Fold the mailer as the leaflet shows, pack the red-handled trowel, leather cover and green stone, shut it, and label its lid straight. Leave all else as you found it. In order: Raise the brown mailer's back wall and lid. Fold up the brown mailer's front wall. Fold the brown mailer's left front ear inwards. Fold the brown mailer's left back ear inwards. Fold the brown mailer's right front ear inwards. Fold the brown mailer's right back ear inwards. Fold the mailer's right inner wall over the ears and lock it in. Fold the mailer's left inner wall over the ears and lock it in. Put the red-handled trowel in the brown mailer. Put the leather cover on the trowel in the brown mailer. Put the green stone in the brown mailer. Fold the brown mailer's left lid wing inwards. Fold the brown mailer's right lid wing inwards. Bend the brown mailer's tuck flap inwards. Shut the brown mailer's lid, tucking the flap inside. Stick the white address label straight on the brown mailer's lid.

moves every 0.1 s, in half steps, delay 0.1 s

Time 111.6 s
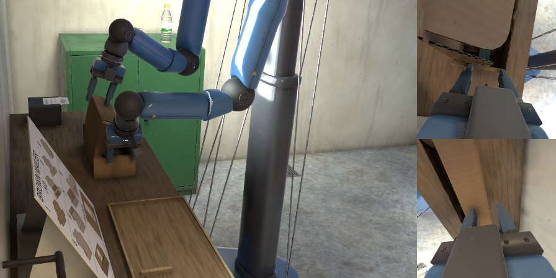C521 R422632652470595490410468470048e485609713 L445659614484586549594499533060e526607619

R530548510
R526550508
R520550506
R516552506
R510548504
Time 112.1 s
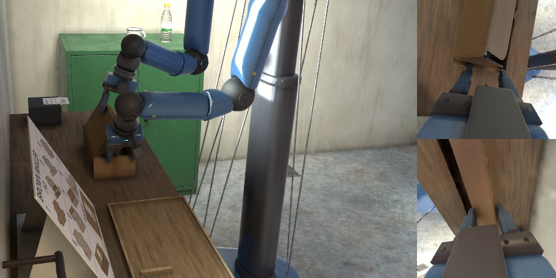C521 R430643655470595490410468470050e493610721 L445659614484586549594499533060e526607619

R504542502
R502536500
R502534500500500498516
R502532500
R502528502502500498500
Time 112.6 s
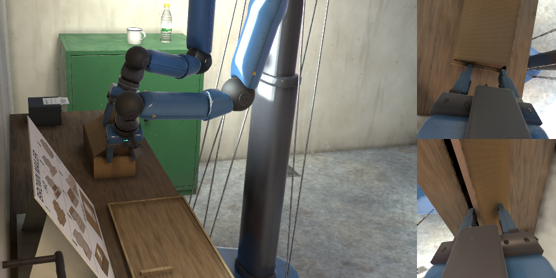C521 R433652656470595490410468470051e496610725 L445659614484586549594499533060e526607619

R510520504
R520514506
R522518506
R522526508
R516526504
